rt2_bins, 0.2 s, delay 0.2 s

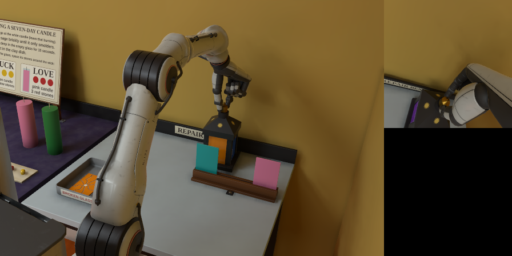R 789 101 1097, -1 2 -100, 98 -19 -1, 10, tips 22 45 176, 22 88 178, 9 64 89, -14 61 80, -31 59 72. Base. Camera -410 -451 1667, 77 44 -45, 51 -86 4

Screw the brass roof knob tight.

0 128 129 128 126 127 67 255 128 128 128 128 128 128 128 128 128 128 128 128 128 128 128 128 128 128
